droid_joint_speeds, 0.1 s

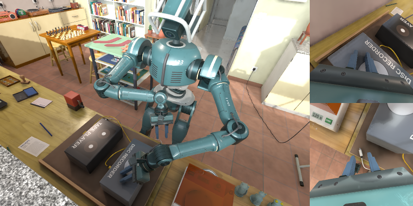R joints 73 6 -92 114 -129 85 71, 338 105 112, 32 26 -91, 61 -79 -1, 36. L joints 70 35 -83 84 -99 36 -10, 603 60 111, 44 -60 -67, -81 -59 -1, 22. Torso joints 382. Base. Camera 801 280 767, -68 -33 -66, -48 88 5

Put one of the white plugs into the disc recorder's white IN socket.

[-0.24, -0.06, -0.26, -0.31, -0.32, -0.29, -0.05, 0.67, 0.00, 0.00, 0.00, 0.00, 0.00, 0.00, 0.00, 0.80, 0.000, 0.000, 0.000, 0.00]
